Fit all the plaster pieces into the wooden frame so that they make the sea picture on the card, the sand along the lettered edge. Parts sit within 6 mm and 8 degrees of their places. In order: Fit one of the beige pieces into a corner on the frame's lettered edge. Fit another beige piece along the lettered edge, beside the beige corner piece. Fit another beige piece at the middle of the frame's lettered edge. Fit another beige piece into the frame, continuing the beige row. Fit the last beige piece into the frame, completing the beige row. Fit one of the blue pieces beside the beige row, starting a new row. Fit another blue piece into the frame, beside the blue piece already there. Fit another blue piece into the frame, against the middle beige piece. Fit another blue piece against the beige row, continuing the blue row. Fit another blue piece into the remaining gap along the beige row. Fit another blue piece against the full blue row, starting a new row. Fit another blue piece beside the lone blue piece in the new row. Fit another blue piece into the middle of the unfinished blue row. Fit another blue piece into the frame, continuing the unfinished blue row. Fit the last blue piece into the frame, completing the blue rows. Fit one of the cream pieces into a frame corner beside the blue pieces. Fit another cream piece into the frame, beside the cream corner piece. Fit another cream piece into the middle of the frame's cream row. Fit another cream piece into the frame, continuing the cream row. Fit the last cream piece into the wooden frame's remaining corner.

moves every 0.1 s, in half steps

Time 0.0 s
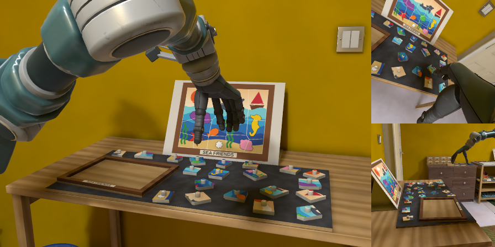C513 R511555446499600503555498583096t515488623i521606624m504606625r487607622l472604602e483498338

R500502490
B504498504
B514491514
B527481528
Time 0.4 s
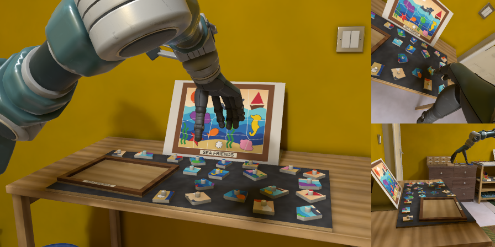C513 R513553449500600502553498585096t515488623i521606624m504606625r487607622l472604602e487499339

B539472545
R517512498499498502500 B545467557
B546466559
B538466549
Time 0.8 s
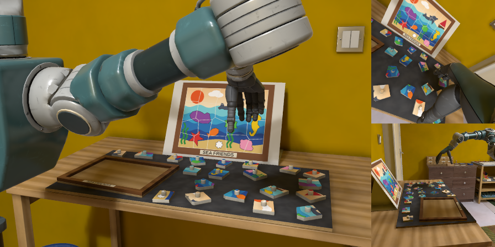C513 R529555472498600503540498591096t515488623i521606624m504606625r487607622l472604602e518500366

B530473538
R484496512 B519483525
R488494505502500499500
hold
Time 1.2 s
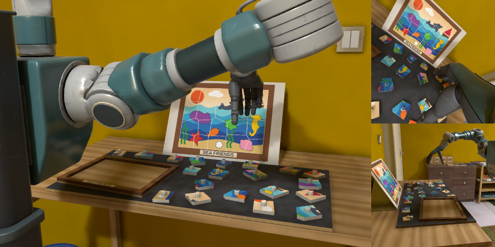C513 R532555490499600501532499595096t515488623i521606624m504606625r487607622l472604602e535500384

hold
hold
R504504505
hold
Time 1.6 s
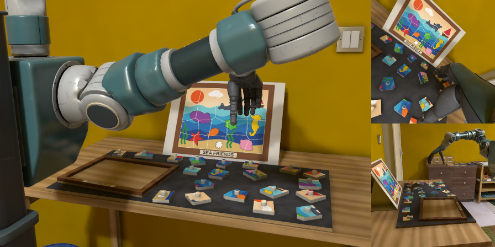C513 R531555489499600502533499594096t515488623i521606624m504606625r487607622l472604602e534501383

hold
hold
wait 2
Ri501500500r500489501l500498501
Ri502500500m501500500r500458494l502476507
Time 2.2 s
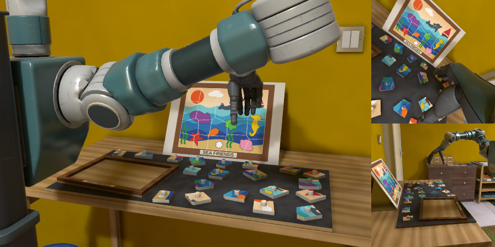C513 R531555489499600502533498594096t515488623i521606624m504606625r487605622l472604602e534501383

Rm502500500r502436467l506446496
Ri502500500m502500500r503448447l507438468
Rr502475456l504461454
Rl502488462
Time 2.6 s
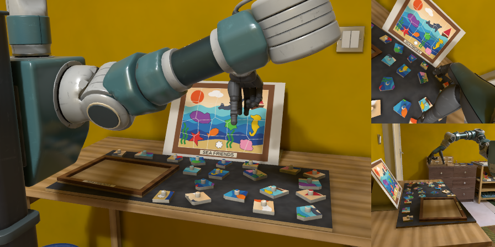C513 R531555489499600502533498594096t515488623i523605624m506606625r490540581l478542588e534500383

hold
Ri500498501r500501495l501500494
R498506504t500506501i500491501m500494500l500500498
R502516512500498500500t500511501i500486501m500488500
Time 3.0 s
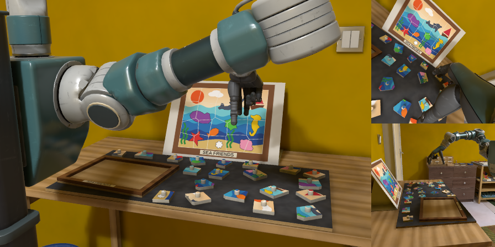C513 R531555489499600502533498594096t515488623i524604625m506606625r490540568l479539560e534501383

R505530522500496500500t500512501i500488500m500488500
R506540531500496500500t500513500i500490499m500488500
R507548535500496500500t500513500i500489500m500488500
R510550538500496500500t500513500i500488500m500488500
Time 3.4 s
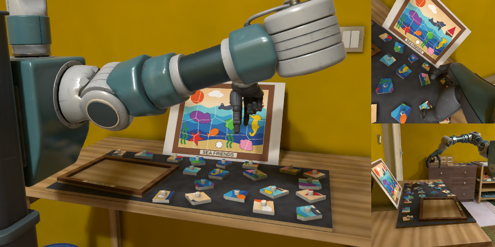C513 R533563495499600502530499595068t515505624i524586625m506589625r490540567l478539560e540508389

R510552538499494498500t500513500i500487500m500488500
R511552540500494497500t500511500i500488500m500488500
R510550541502494499500t500510500i500489500m500488500
R510548541502494499500t500509500i500495500m500489500
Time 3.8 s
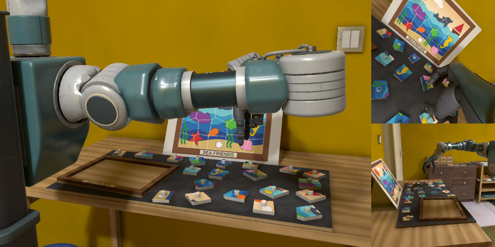C513 R536573502499600501526499596041t515518624i524573625m506576625r490540567l478539560e546527398

R511546543499494498500t500508500i500496500m500495500
R512544547499494498500t500503500m500496500
R512544547502494499500t500499500i500499500m500499500
R512542547500492497500t501506498i499496499m500495498r500500498l501500499
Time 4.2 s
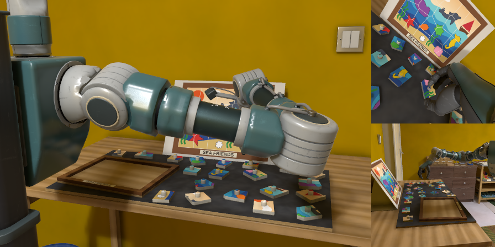C513 R539583512499600501522500598027t515526624i524567625m506568625r490540567l478539560e546551408

R511538550499492498500t500502500i500499500m500499500r500500499l501500500
R515534554500492500500t500506499i500497499m500498499l500500499
R516528556502492499500t500509498i500496499m500496499r500500497l500500498
R516520559500492497500t500498500i500501500m500501500r500500501l500500501
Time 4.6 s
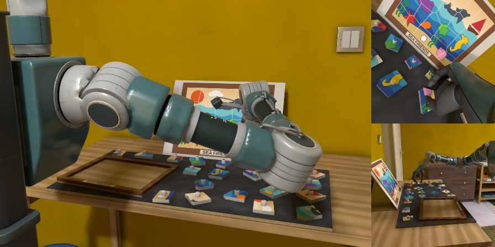C513 R543592523499600500516500599021t515529624i524565625m506565625r490540566l479539559e544562420

R517512560500492497500t500496501i500503501r500500501
R519506562502492499500
R518502558500492500500
R513504551499492498500
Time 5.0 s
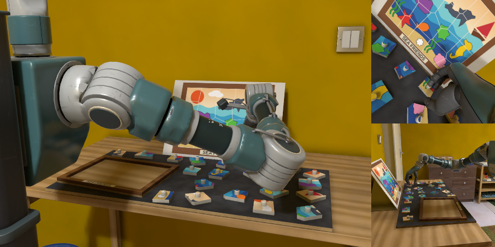C513 R548594537499600500509500600024t515527624i524567625m506566625r490540566l479539560e541567434

R508508539500494497500
R507508525502496499500
R504506512
R501502504
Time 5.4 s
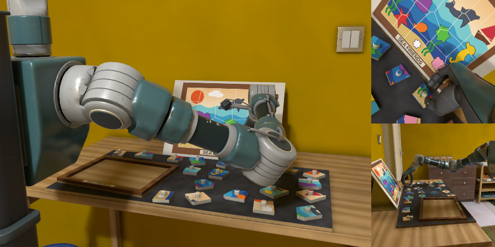C513 R550596544500600500506500600024t515527624i524567625m506566625r490540566l479539560e539568441

hold
hold
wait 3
R495496497
hold
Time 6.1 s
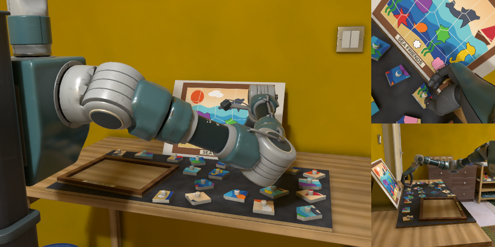C513 R549596544500600500506500600024t515527624i524567625m506566625r490540566l479539560e539568441

hold
hold
R499516498t500503500i500497500m500498500
R499534498t500505500i500495500m500496500
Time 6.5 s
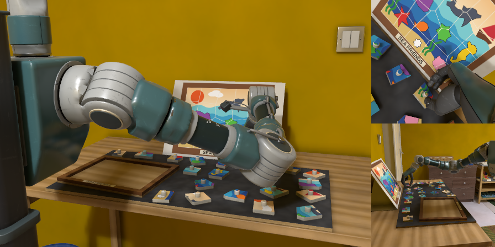C513 R549599544500600500506500600022t515528624i524565625m506565625r490540566l479539560e539568441

R499536498i500495500
R497526500t500504500i500495500m500496500
R497512500t500504500i500495500m500496500
Ri500495500m500496500
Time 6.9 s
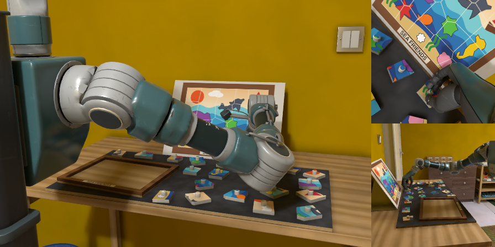C513 R550604544500600500506500600011t515534624i524559626m506560625r490540566l479539560e538570440

Rt500504500i500494500m500496500
Rt500504500i500494500m500496500
Rt500499500m500501500
Rt500504499i499498499m500499499l500500499
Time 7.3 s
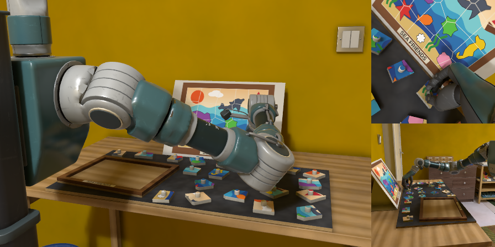C513 R550603544500600500506500600007t515535625i524555626m506559626r490540566l479539560e538570440

Rt501509497i499497498m500497498r500500497l500500498
Rt501509497l501500497
R499496498i499495498m500496499r500500497
R496488498t500507498r500500497l501501497
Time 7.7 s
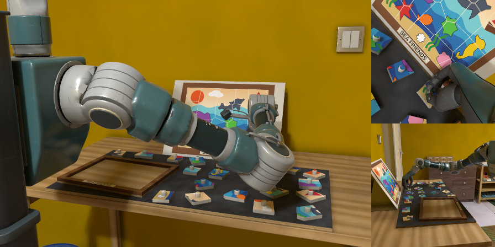C513 R550603544500600500506500600006t515536624i524555625m506559625r490540563l479539557e538570440

R488470497m500495498r500500497
R475454497l501500498
R441452490t501508498r500500497l500500498
R408460484l500500498
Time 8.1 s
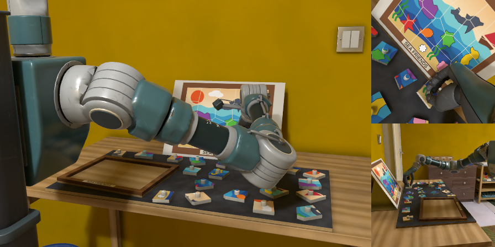C513 R541595543500600500506500600005t515536624i524554625m506558625r490540560l479540554e539569440

R384476480t501509497r500501497l500500498
R374490480t501511496m500495498l500501498
R371498480i499495498r500501498
R370500478r500501499
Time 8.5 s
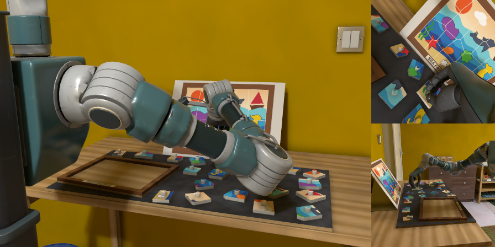C513 R515593538500600500506500600005t515536624i524554625m506558625r490541557l478541552e537572439

R370498478r500501499l500501499
R370498478m499494498
R371498480
R371498480r499501499
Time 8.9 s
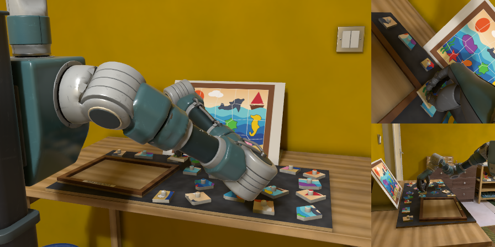C513 R488593534500600500506500600004t515536624i524554625m506558625r490542556l478541551e531578447

R371498480
R371498480
R370498478e440524563
R370498478
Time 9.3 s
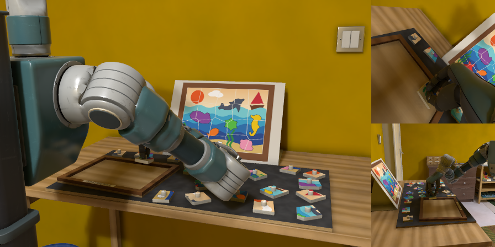C513 R461593530500600500506500600004t515537624i524553625m506558625r490542556l478542551e519585459

R373498478
R372500477
R370498478
R373498478501500502500e423486567
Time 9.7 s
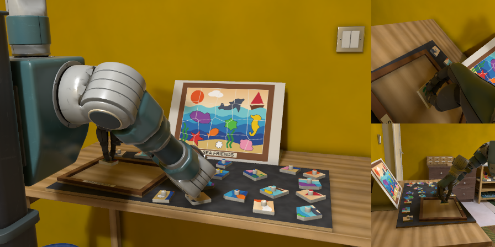C513 R434593526500600500506500600004t515537624i524553625m506558625r490542556l478542551e500589473

R384500480e448458570
R402504483i499496499m500493497r500501500e460446565
R426510487e469456548
R451516490e480470529
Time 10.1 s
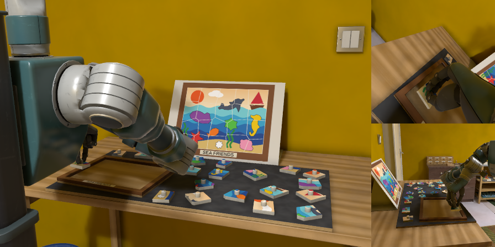C513 R415595523500600500506500600004t516537624i524554625m506558625r490543556l478542551e490579486

R475512494t500510497e490486513
hold
hold
hold
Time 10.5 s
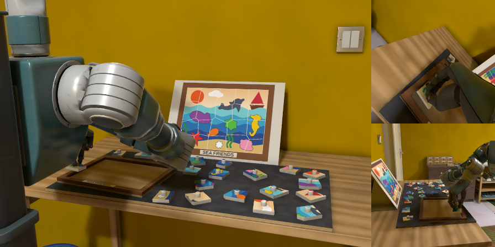C513 R413596522500600500506500600004t515537624i524553625m506558625r490543556l478542551e488578488

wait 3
R500500500
hold
R499500498
hold
hold
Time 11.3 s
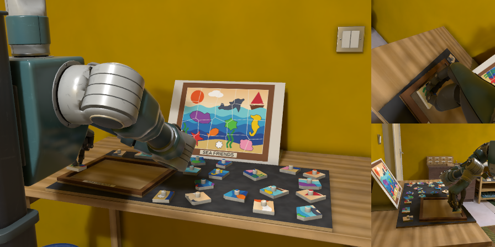C513 R414596522500600500506500600004t515537624i524553625m506558625r490543556l478542551e489578488

R498502494502492499500e511492501
R497506492500486497500e521484504
R498518494500490500500t499509497m500493496e521482504
R498528497e516494498
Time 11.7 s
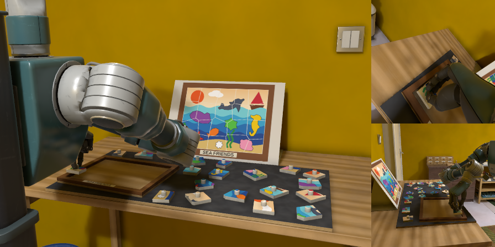C513 R413599521500600500500500600004t515536624i524553625m506557625r490543556l478542551e492575488

R498528497
R496520498
R495514497
R495510497
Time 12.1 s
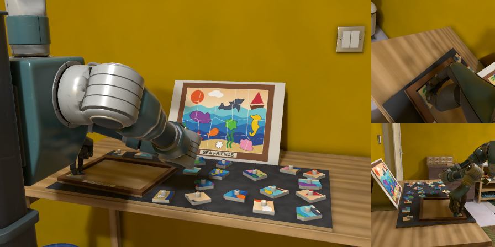C513 R413602521500600500500500600004t515536624i524553625m506557625r490543556l478542551e493577487

hold
R497502500
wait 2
R496500498500504500500
R494500499500508500500
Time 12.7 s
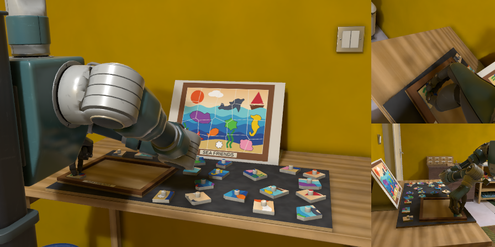C513 R413603521500600500501500600004t515536624i524553625m506557624r490543556l478542551e492577487

hold
R497502500
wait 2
Rt500508498i499499499m500495498
R499500498t500503499i500500499m500498499
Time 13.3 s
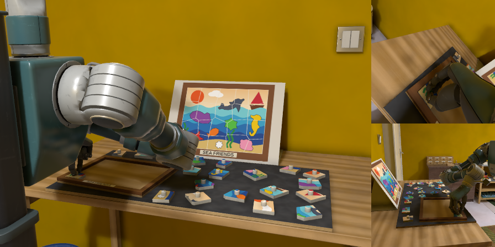C513 R412603521500600500503500600005t515535624i523553625m506557624r490543556l478542551e491577487

Rt500499500i500501500m500501500
Rt500499500i500501500m500501500
Rt500498500i500502500m500502500
R500498500t500498500i500502500m500503500
R500484500t500494500i500508500m500506500r500499501l500499501
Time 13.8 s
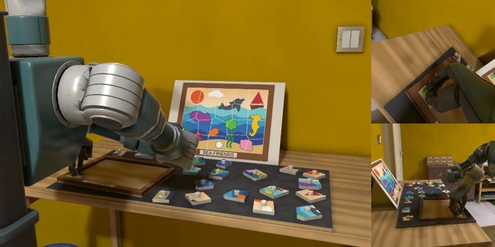C513 R413603521500600500503500600011t515533624i524556625m506561624r490543556l478542551e491577487

R507470505t500493500i500512500m500508500r500500503l500500503
R531466519t500495500i500510500m500505500r500499504l500499503e532462511
R561470535m500502501r500497505l501499506e567444503
R587480548499502498500r500498506l501498505e583454485
